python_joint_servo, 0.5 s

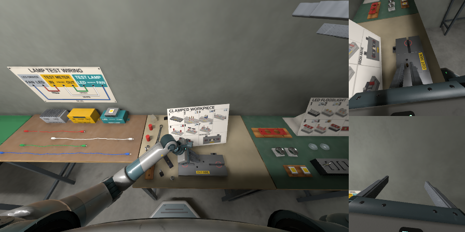R joints 32 78 16 141 66 -62 -118, 523 -373 732, 96 27 -7, 23 -92 -32, 128. L joints 19 10 -51 107 -135 75 -33, 416 -145 78, -1 -66 -76, -100 1 0, 20. Torso joints 929. Base. Head 0 48. Camera 133 -4 793, 67 0 -74, 0 -100 0
right.servo_j([0.565, 1.364, 0.280, 2.458, 1.156, -1.076, -2.059])
right.gripper.move(0.128)
left.servo_j([0.323, 0.183, -0.890, 1.875, -2.363, 1.315, -0.579])
left.gripper.move(0.020)
torso.move(0.929)
base.move(0.000, 0.000, 0.000)
head.move(-0.003, 0.838)

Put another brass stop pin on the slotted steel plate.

right.servo_j([0.566, 1.366, 0.279, 2.457, 1.158, -1.076, -2.059])
left.servo_j([0.301, 0.410, -0.771, 2.028, -2.166, 1.351, -0.665])
